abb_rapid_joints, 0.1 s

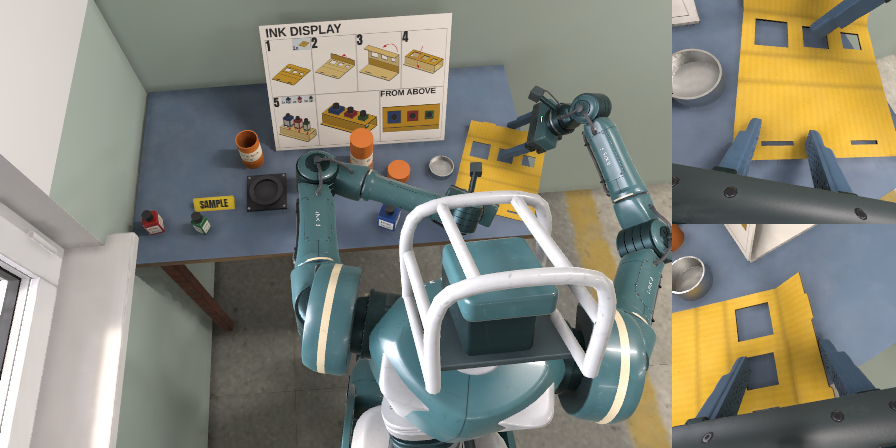R joints 67 26 -53 63 -91 80 -56, 608 -109 31, 9 59 -80, 99 -12 3, 74. L joints 79 18 -93 118 -143 84 85, 438 -38 18, 62 -21 -76, -32 -95 0, 48. Torso joints 247. Base. Camera -170 132 1094, 41 11 -90, 18 -98 -4
T_ROB_R: MoveAbsJ [67.4,25.9,-53.4,62.9,-91.3,80.2,-55.8], vmax, fine, tool0;
T_ROB_R: g_MoveTo 73.5;
T_ROB_L: MoveAbsJ [79.2,17.6,-93.3,117.6,-142.7,84.0,84.7], vmax, fine, tool0;
T_ROB_L: g_MoveTo 47.9;
Set_torso [246.8];
Set_base [0.0,0.0,0.0];

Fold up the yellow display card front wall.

T_ROB_R: MoveAbsJ [67.1,26.9,-53.5,65.7,-90.5,81.6,-53.5], vmax, fine, tool0;
T_ROB_R: g_MoveTo 61.5;
T_ROB_L: MoveAbsJ [78.0,17.1,-94.3,115.7,-142.4,83.0,84.5], vmax, fine, tool0;
Set_torso [245.5];
Set_base [-0.3,0.0,0.0];
